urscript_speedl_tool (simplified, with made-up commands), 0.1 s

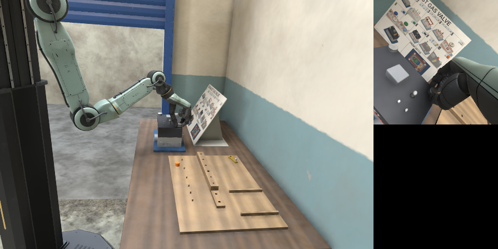R -10 405 1202, 3 100 1, 92 -4 38, 13, tips 17 39 148, 31 72 150, 7 72 150, -13 52 67. Base. Camera 1343, 2 32 95, 100 -7 0

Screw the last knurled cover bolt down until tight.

speedl(in_tool([0.000, 0.000, 0.000, -0.01, -0.04, 0.58]), a=5)
rq_move(254)
set_thumb([0.000, 0.000, 0.000])
set_index([0.000, 0.000, 0.000])
set_middle([0.000, 0.000, 0.000])
set_ring([0.000, 0.000, 0.000])
set_base([0.000, 0.000, 0.00])
